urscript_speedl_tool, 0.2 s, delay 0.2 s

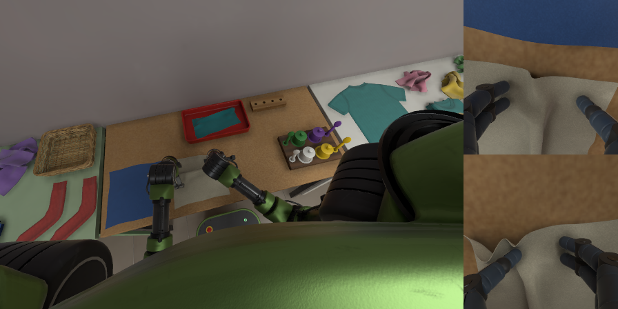R -68 778 278, 1 100 -1, 23 -1 -97, 47, tips 0 -33 146, 12 31 147, -12 31 147. L -252 779 248, 0 100 0, -26 0 96, 84, tips 0 54 145, 12 -47 147, -12 -47 147. Base. Camera 795, 0 91 42, 100 0 0

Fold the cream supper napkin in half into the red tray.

speedl(in_tool([-0.001, -0.011, -0.003, 0.00, 0.00, 0.00]), a=5) # right
rq_move(78) # right
set_thumb([0.000, 0.000, 0.000]) # right
set_index([0.000, 0.011, -0.005]) # right
set_middle([0.000, 0.000, 0.000]) # right
speedl(in_tool([0.001, 0.015, 0.000, 0.00, 0.00, 0.00]), a=5) # left
rq_move(21) # left
set_thumb([0.000, -0.031, 0.012]) # left
set_index([0.000, 0.035, 0.019]) # left
set_middle([0.000, 0.066, 0.023]) # left
set_base([0.000, 0.000, 0.00])
